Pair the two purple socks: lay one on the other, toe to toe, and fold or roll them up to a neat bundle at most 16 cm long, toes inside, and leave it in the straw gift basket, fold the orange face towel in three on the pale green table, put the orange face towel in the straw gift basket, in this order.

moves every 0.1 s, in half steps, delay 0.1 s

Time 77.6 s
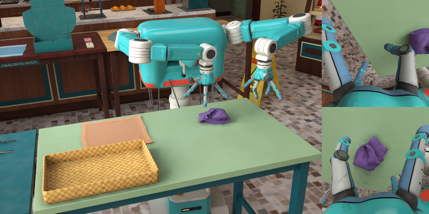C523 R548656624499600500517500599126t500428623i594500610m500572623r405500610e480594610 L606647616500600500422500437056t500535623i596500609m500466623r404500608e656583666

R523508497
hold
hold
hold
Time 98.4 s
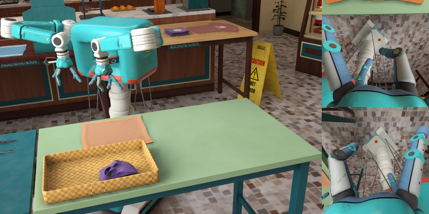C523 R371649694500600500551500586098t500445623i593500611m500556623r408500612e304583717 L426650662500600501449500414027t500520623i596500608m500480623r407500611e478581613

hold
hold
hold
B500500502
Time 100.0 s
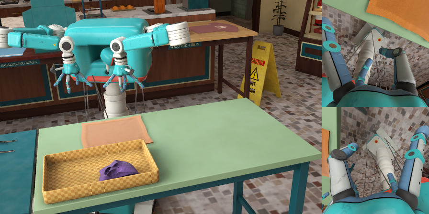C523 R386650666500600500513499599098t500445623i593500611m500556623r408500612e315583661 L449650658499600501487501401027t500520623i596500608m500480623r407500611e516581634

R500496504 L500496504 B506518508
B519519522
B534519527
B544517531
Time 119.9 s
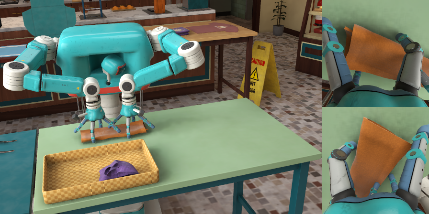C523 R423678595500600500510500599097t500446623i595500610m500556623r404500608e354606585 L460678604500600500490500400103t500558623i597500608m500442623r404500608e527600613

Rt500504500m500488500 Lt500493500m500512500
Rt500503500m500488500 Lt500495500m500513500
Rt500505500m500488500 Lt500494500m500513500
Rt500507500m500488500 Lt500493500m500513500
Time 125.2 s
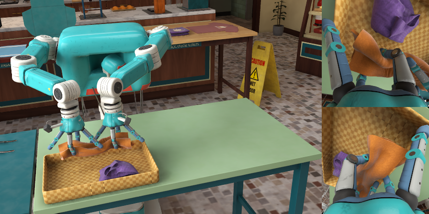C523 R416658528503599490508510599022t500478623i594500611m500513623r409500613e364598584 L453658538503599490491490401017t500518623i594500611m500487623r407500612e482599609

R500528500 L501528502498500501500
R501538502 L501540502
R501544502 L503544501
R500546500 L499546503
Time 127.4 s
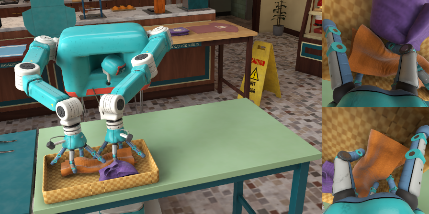C523 R416674528503599489509511599066t500461624i594500610m500539624r404500609e365606585 L453674538503599489492490401066t500540624i593500612m500461624r409500613e478609610

R499446503 L501448502
R492426512 L499428513i502500498
R484416524 L498416527
R474420543505500502500 L499420550504500500500i502500498
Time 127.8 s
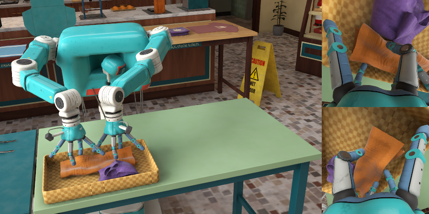C523 R415662529503599489509511599066t500461624i594500610m500540623r404500609e359599584 L453662540503599489491489401066t500540624i592500613m500460624r410500614e490598608

R464434565510500503500e437454504 L498434574510500503500i502500498
R455446575512500502500 L498446590512500504500
R451454581512500504500 L499454593512500504500
R459462569510500503500 L498464579510500503500i504500497
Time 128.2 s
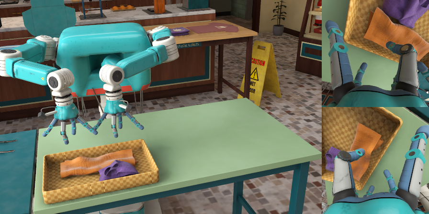C523 R406649543501600495509505600066t500461624i594500610m500540623r404500609e344590586 L453648556501600495492495400066t500540624i590500614m500460624r410500614e506588608

R472472548507500501500 L498474557507500501500
R485486526 L498486531
R495494509 L500494511i503500497
Li503500497
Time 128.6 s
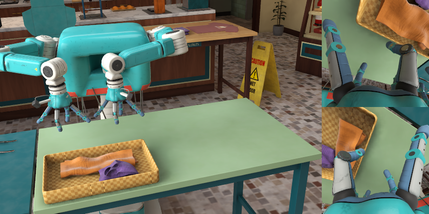C523 R401644552500600499509501600066t500461624i594500610m500540623r404500609e338588588 L453644567501600499492499400066t500540624i593500611m500460624r410500614e511585609

Li503500497
hold
hold
hold
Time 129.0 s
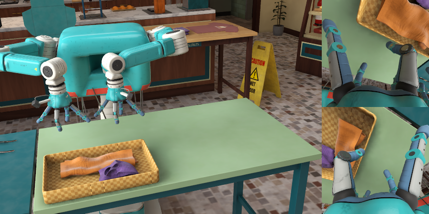C523 R401644552500600499509500600066t500461624i594500610m500540623r404500609e338588588 L453644567501600499492499400066t500540624i593500612m500460624r410500614e510585609

hold
hold
hold
L499496503
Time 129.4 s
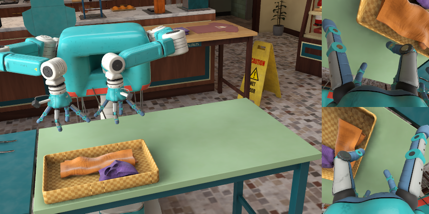C523 R401644552500600499509500600066t500461624i594500610m500540623r404500609e338588588 L453644566501600499492499400066t500540624i593500612m500460624r410500614e510585609

done
